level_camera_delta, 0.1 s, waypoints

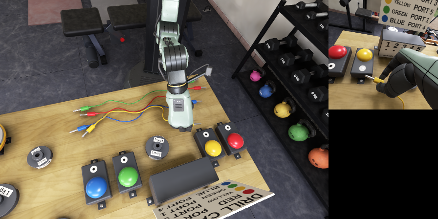R 159 604 307, 31 94 14, -4 16 -99, 1, tips 20 40 149, 22 69 150, 8 53 79, -13 51 70. Base. Camera 679, 10 85 51, 99 -12 0

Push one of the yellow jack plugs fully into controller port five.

R455498474507535501499t501508498i501493498m500500499r500499499
